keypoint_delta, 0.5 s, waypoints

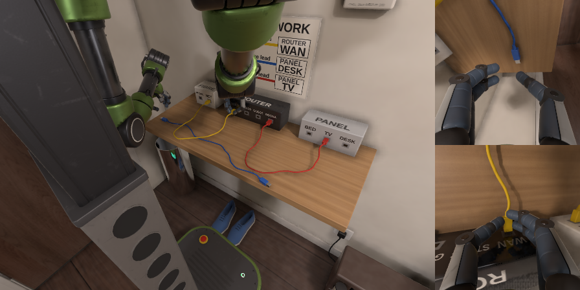R 18 549 866, -24 97 8, -79 -24 56, 6, tips 0 -13 143, 12 7 145, -12 14 147. L -311 511 896, 1 92 39, -84 22 -49, 28, tips 0 23 146, 12 -22 146, -12 -22 146. Base. Camera 1419, -6 65 75, 100 9 0

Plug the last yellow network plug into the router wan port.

R501498501498499507508502500t500510496i500494497m500490496 L501501501503498502495500498t500500500i500500500m500500500 B500500500
